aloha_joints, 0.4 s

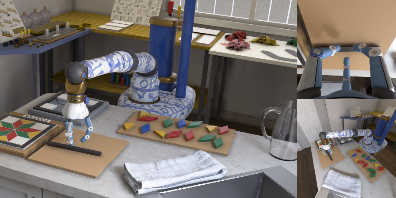R joints -10 69 -55 31 50 92 -78, 700 -28 55, 0 0 -100, 45 89 0, 38, tips 0 -27 147, 23 13 147, -23 14 147. Torso joints 524. Base. Camera 1986 664 789, -88 -29 -36, -34 94 7
[-0.178, 1.197, -0.954, 0.549, 0.864, 1.603, -1.367, 0.26, 0.000, -0.027, 0.147, 0.023, 0.013, 0.147, -0.023, 0.014, 0.147, 0.524, 0.000, 0.000, 0.000]

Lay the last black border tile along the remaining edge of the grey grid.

[-0.184, 1.200, -0.952, 0.564, 0.863, 1.588, -1.372, 0.26, 0.000, -0.027, 0.146, 0.023, 0.013, 0.147, -0.023, 0.014, 0.147, 0.524, 0.000, 0.000, 0.000]
